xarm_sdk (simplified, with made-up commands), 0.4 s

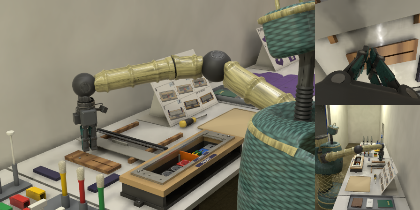R 787 237 52, 0 -1 -100, -97 25 0, 7. Base. Camera -621 964 698, 77 -57 -30, -60 -80 -2
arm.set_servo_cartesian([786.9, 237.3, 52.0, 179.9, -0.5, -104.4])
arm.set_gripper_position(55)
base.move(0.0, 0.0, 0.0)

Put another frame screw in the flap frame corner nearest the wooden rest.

arm.set_servo_cartesian([764.6, 190.5, 94.4, 179.4, -0.2, -86.7])
arm.set_gripper_position(4)
base.move(0.1, 0.0, 0.0)
